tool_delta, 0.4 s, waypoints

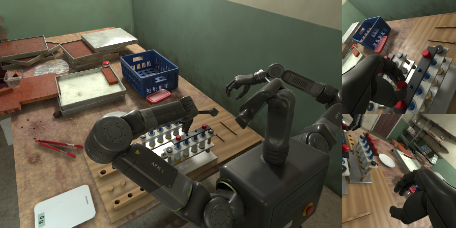R 319 616 927, -34 94 6, -92 -34 17, 30, tips 15 24 124, 23 69 125, 7 69 125, -10 40 66, -21 39 60. L 69 641 705, -1 100 3, -2 3 -100, 13, tips 15 -33 124, 24 -61 125, 6 -60 125, -10 -43 56, -22 -42 52. Base. Camera 886, 0 62 78, 100 -1 0

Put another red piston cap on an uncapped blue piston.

R500501500500500500501t500500500i500500500r500500500l500500500 L507499506500501499487t501491498i499507498m500504498r500501500l500500499 B500500500
